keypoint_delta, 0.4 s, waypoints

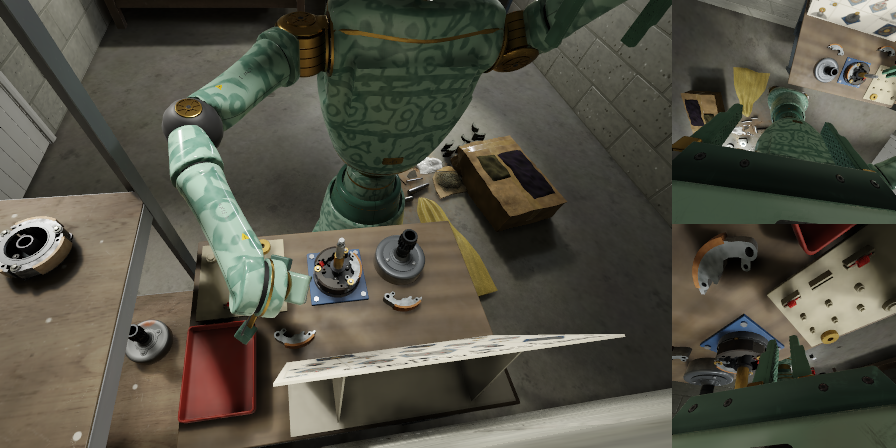R -62 602 268, 9 89 44, -98 -1 22, 17. L 365 205 461, 0 100 -3, -99 -1 -14, 110. Base. Camera 1527, 5 83 56, 100 -6 0

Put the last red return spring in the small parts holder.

R520494558552499442579500484 L500500500 B500500500
